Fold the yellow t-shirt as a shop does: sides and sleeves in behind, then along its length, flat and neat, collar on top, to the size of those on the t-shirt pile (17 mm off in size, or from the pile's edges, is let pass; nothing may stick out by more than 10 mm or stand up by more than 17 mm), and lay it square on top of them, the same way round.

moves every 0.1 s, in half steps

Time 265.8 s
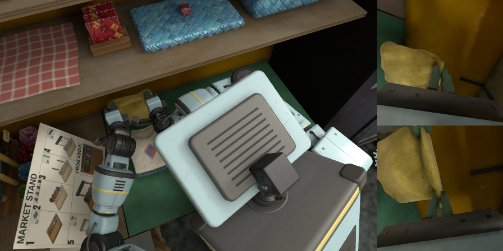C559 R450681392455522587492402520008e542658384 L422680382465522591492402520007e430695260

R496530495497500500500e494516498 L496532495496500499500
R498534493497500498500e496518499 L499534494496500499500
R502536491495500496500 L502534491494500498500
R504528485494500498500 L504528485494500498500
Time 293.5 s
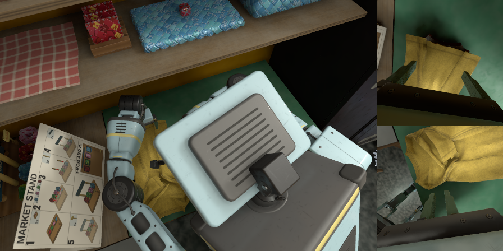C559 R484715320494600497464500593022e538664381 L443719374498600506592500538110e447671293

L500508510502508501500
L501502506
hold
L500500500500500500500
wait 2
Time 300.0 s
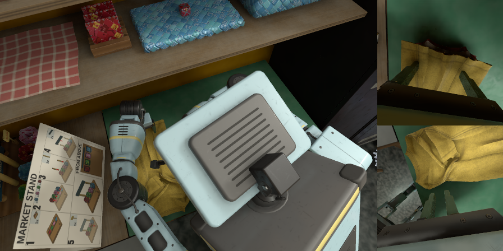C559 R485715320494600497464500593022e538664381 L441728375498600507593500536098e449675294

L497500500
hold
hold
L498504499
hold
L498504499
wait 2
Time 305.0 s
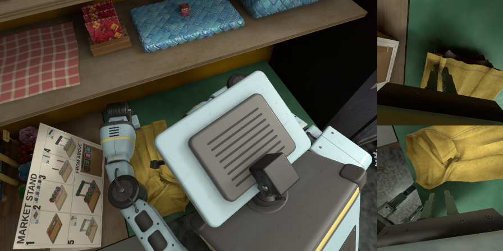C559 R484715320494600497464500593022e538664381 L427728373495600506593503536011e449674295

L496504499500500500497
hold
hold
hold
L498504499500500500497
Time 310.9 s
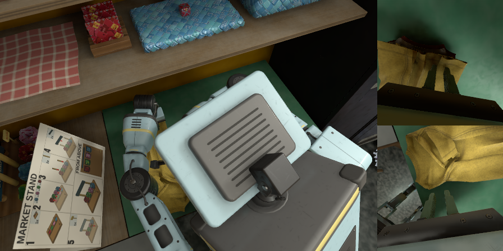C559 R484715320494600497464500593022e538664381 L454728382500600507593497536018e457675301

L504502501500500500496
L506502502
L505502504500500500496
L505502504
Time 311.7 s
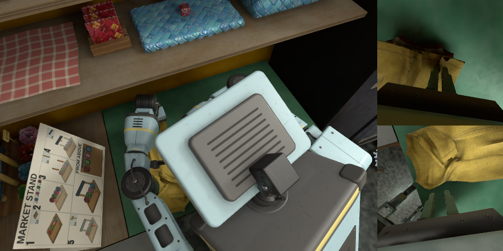C559 R484715320494600497464500593022e538664381 L455728382500600507593497536009e457675301

hold
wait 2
L500502500500500500497
hold
L500502500500500500497
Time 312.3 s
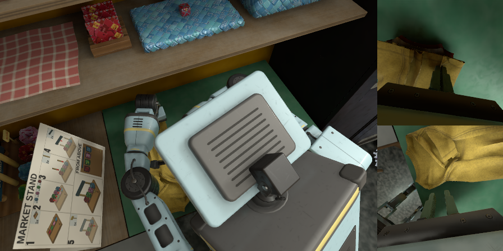C559 R484715320494600497464500593022e538664381 L455728382500600507593497536003e457675301

hold
hold
L500502500500500500506
hold
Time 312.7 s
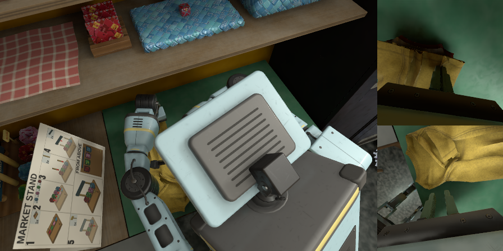C559 R484715320494600497464500593022e538664381 L455728382500600508593497536002e457675301

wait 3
L500500500
L500498500
L498492499
L496488499
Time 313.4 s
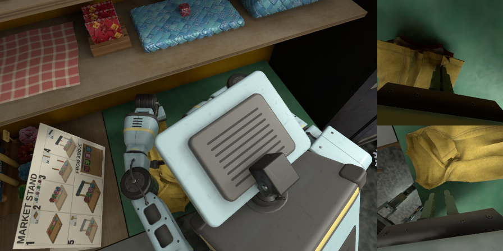C559 R484715320494600497464500593022e538664381 L455727382500600508593497536002e457675301

L491488498
L486492495
L481494493
L481496493
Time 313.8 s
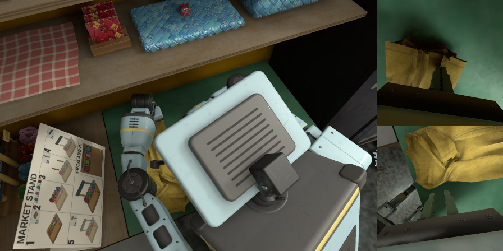C559 R484715320494600497464500593022e538664381 L452726381500600508593497536002e456674300

L482498494
L485500493
L485502493
L485504493
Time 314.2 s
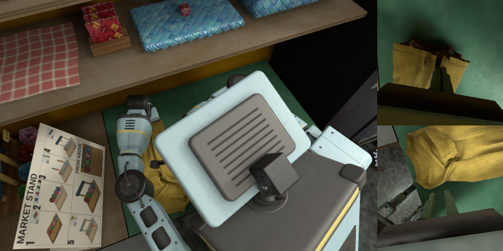C559 R484715320494600497464500593022e538664381 L448726380500600508593497536002e454674299

L488504496
L494502498
L497502500
hold
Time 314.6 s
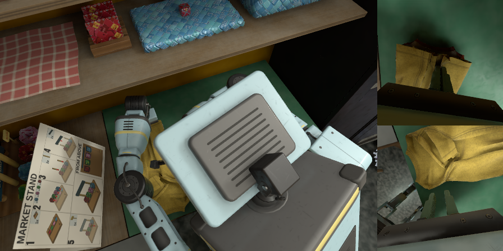C559 R484715320494600497464500593022e538664381 L447726379500600508593497536002e453674298

hold
hold
R500500500500500500518 L497500498500500500526
L489498494
L479496491499500502500
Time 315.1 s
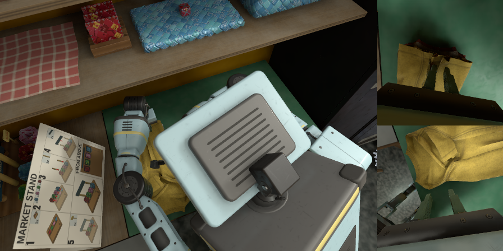C559 R484715320494600497464500593040e538664381 L445726379500600507593497536025e453674298

L471494488
R502500501 L468486483500496503500
R503500500 L467478477499492504500
R508502499 L474474475498486503500
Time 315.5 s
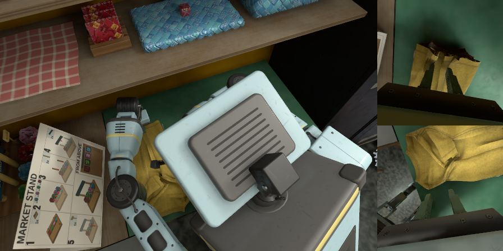C559 R485715320494600497464500593040e538664381 L438722374497600507592500540028e449673294

R513502500 L485474471497482500500
R517502501 L491472465500478500500
R520504500 L493472459500474500500
R523504500 L500476454498470499500
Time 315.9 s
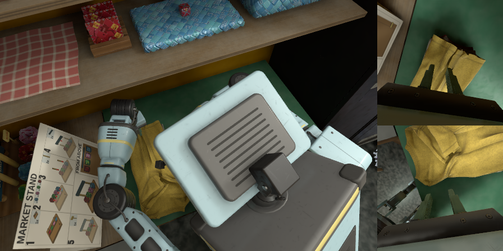C559 R489715320493600497464500593040e539664383 L436717366496600506583500556028e442670287

R524504501 L505478454497468498500
R527504501 L507484455497468498500
R526504500 L507490455498468499500
R524504501e513494510 L510494455498466499500
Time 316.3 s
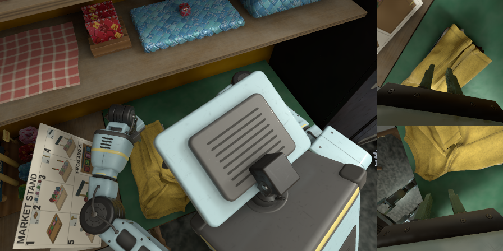C559 R495716320493600497464500593040e542665385 L438713356496600504567500575028e435670279

R524504501 L510496455498466499500
R524504501 L511496456497466498500
R524506501 L511498456498466496500
R526504500 L513498454500464497500
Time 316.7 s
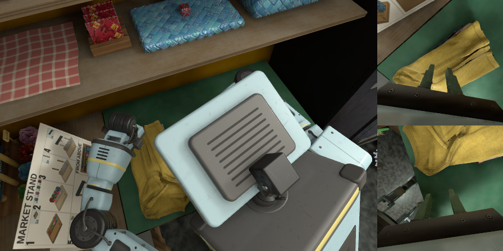C559 R500717320493600497464500593040e545665387 L440713346497600502545500589028e431670271

R524504498 L511498453498464499500
R523504500 L514496453498464499500
R522504502 L515498454500466497500
R520504500 L514500455500466497500
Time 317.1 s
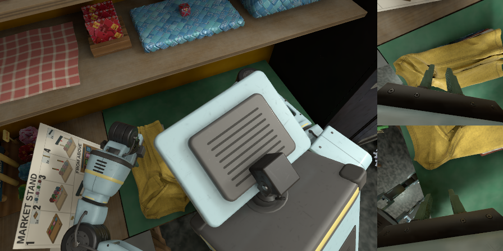C559 R505718320493600497464500593040e547665389 L444712336498600501519499598028e427671262

R514502501 L516500457498466499500
R510502500 L517500458498468499500
L517504458500470497500
R503500500 L517508458500470497500e492500468
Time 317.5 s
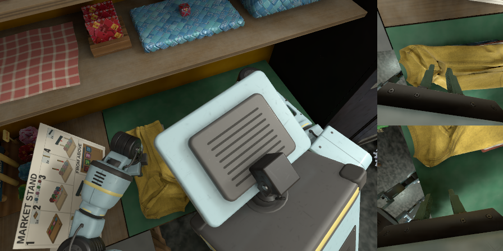C559 R507718320494600497464500593040e548665390 L447713326499600501495499600028e424673255

L519510456498470499500
R500500500 L519510456498472499500
L519512459500474497500
L517512465500476497500
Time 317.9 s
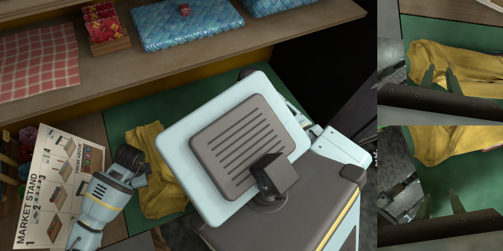C559 R507718320494600497464500593040e548665390 L451715317500600500474500596028e423673247

L515512471498480499500
L512510479500486500500
L507506488500492500500
L504502495
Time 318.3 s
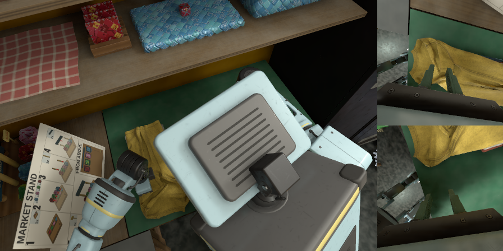C559 R507718320494600497464500593040e548665390 L453717313500600500464500593028e422675243

hold
L500500500500500500500
hold
L500500500
L506504499500502500500
L512506497500504500500
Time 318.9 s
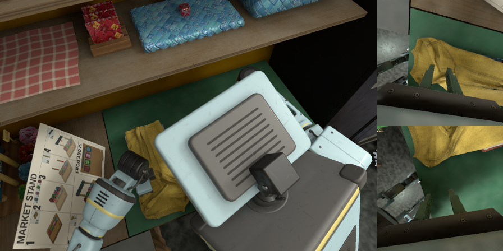C559 R507718320494600497464500593040e548665390 L454718313500600500465500594028e422675243

L521512496500506500500
L529518495500510500500
L538526494502512501500
L541530493503514500500
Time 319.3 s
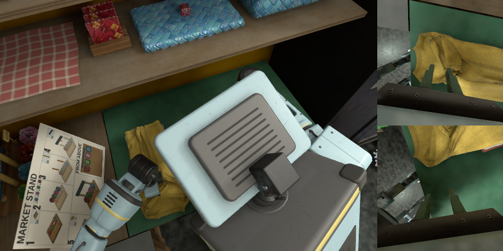C559 R507718320494600497464500593040e548665390 L461722312499600501472499596028e422677245

L538532494501514498500
L535534494500514500500
L536536495502514501500
L535540497503512500500e504516511
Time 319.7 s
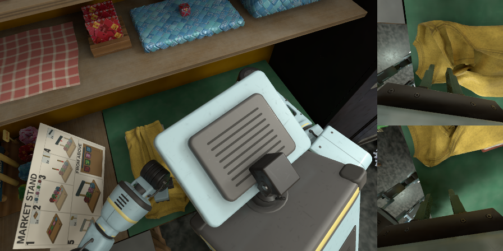C559 R507718320494600497464500593040e548665390 L469730310500600502483498599028e423682247

L531544496501512498500
L525544497500512500500
L516542499
L506536499
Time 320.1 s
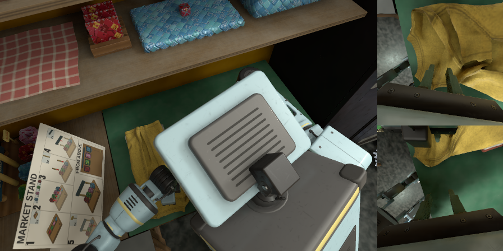C559 R507718320494600497464500593040e548665390 L474739310500600502489498599028e424686249

L501526498
L500516500
L500508500
hold
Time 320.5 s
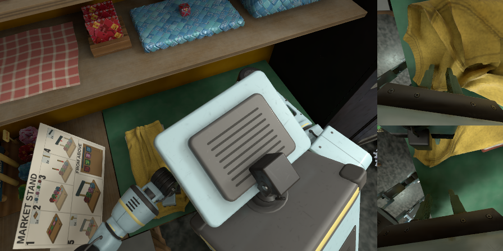C559 R507718320494600497464500593040e548665390 L474743310500600502489498599028e425689249

L500500500
hold
hold
L500502500
L500504500
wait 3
L499502502
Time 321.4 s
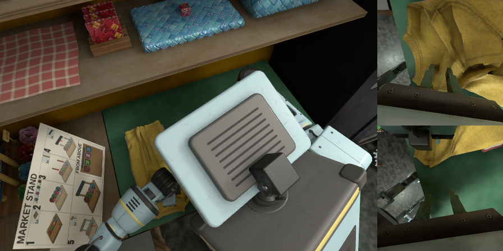C559 R507718320494600497464500593040e548665390 L474743310500600502489498599028e425689249

hold
L500502500
hold
hold
L500502500
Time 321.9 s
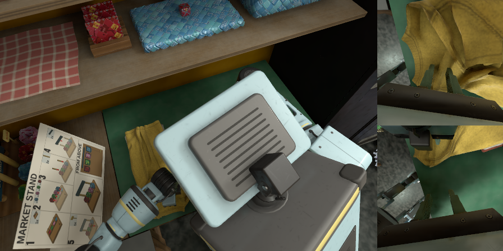C559 R507718320494600497464500593040e548665390 L474744310500600502489498599028e425689249

L500504500
hold
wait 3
L500502500
L500504500
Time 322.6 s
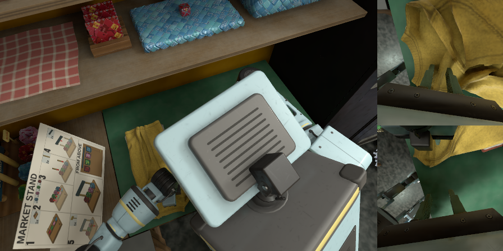C559 R507718320494600497464500593040e548665390 L474744310500600502489498599028e425689249

hold
hold
hold
L499502502500500500496
L500502503
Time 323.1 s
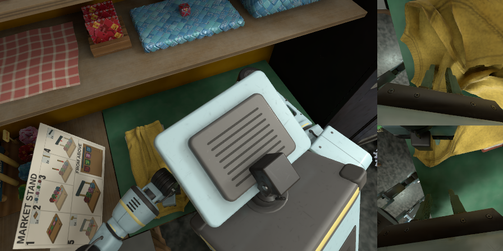C559 R507718320494600497464500593040e548665390 L474744310500600502489498599024e425690249

L499500504500500500496
L499500504500500500496
L499500504500500500496
L499500504500500500496
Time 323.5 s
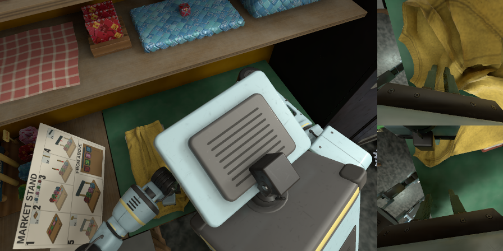C559 R507718320494600497464500593040e548665390 L474744311500600502489498599016e425690249

L499500504500500500496
L501500506500500500496
L501500506500500500496
hold
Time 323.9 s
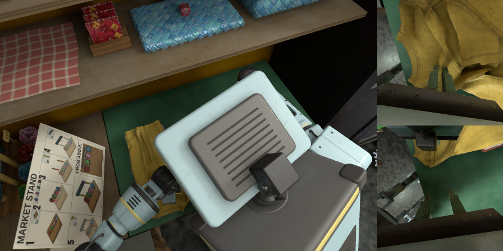C559 R507718320494600497464500593040e548665390 L474744312500600502489498599010e425690250

L499500502500500500497
hold
L500502500500500500504
hold
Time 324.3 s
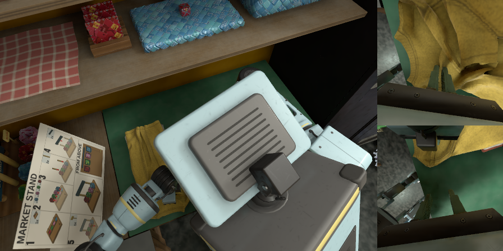C559 R507718320494600497464500593040e548665390 L474744312500600502489498599008e425690250

hold
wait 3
L500500500500500500497
hold
hold
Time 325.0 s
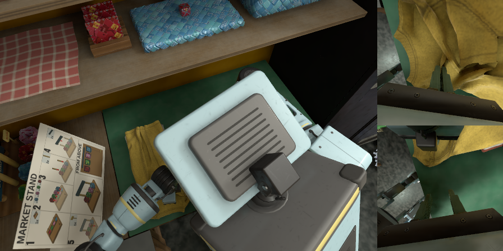C559 R507718320494600497464500593040e548665390 L474744312500600502489498599003e425690250

hold
L500502500500500500497
hold
hold
L500502500500500500506
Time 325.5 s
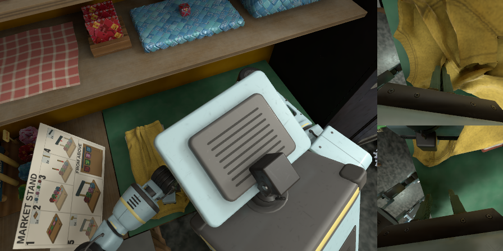C559 R507718320494600497464500593040e548665390 L474744312500600503489497599002e425690250

hold
hold
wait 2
L498498499
L497496498
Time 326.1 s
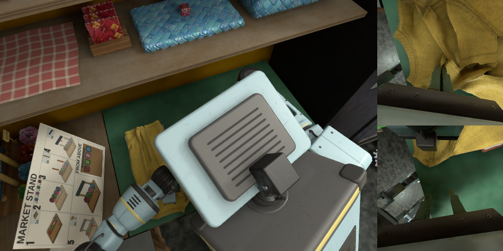C559 R507718320494600497464500593040e548665390 L474744312500600503489497599003e425690250

L492496497
L490494497
L486496495
L485498493
